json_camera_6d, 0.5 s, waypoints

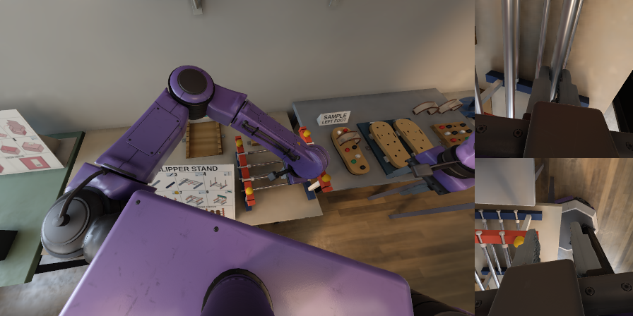R 460 71 446, 0 45 89, 36 83 -42, 40. L 185 62 617, -3 26 97, 16 96 -25, 13. Base. Head 17 63. Camera 752, 0 -45 -89
{"right": {"position": [0.460, 0.071, 0.446], "rotation": [0.933, -0.322, 0.163, 0.361, 0.833, -0.420], "gripper": 0.040}, "left": {"position": [0.185, 0.062, 0.617], "rotation": [0.987, -0.144, 0.069, 0.157, 0.956, -0.248], "gripper": 0.013}, "base": [0.000, 0.000, 0.000], "head": [0.300, 1.100]}

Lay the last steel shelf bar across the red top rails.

{"right": {"position": [0.460, 0.071, 0.446], "rotation": [0.933, -0.322, 0.162, 0.360, 0.833, -0.420], "gripper": 0.040}, "left": {"position": [0.185, 0.065, 0.623], "rotation": [0.987, -0.147, 0.071, 0.160, 0.956, -0.247], "gripper": 0.000}, "base": [0.000, 0.000, 0.000], "head": [0.297, 1.099]}
